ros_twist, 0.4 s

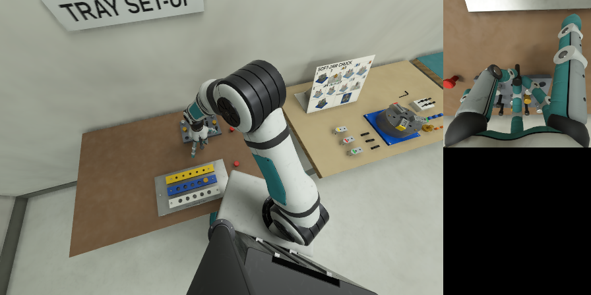R 334 439 104, 0 0 -100, 37 93 0, 12, tips 0 -13 145, 100 -33 140, 8 12 145, -9 12 146, -98 -32 140. Base. Head 18 66. Camera -2 208 875, 39 12 -91, 30 -95 0

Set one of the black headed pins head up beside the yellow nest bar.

twist: {linear: {x: -0.210, y: -0.090, z: -0.001}, angular: {x: 0.00, y: 0.00, z: 0.09}}
gripper: {position: 0.000}
thumb: {thumb_x: 0.000, thumb_y: 0.000, thumb_z: 0.000}
index: {index_x: 0.000, index_y: 0.000, index_z: 0.000}
middle: {middle_x: 0.000, middle_y: 0.000, middle_z: 0.000}
ring: {ring_x: 0.000, ring_y: 0.000, ring_z: 0.000}
little: {little_x: 0.015, little_y: 0.005, little_z: 0.009}
cmd_vel: {linear: {x: 0.000, y: 0.000}, angular: {z: 0.000}}
head: {pan: 0.00, tilt: 0.00}
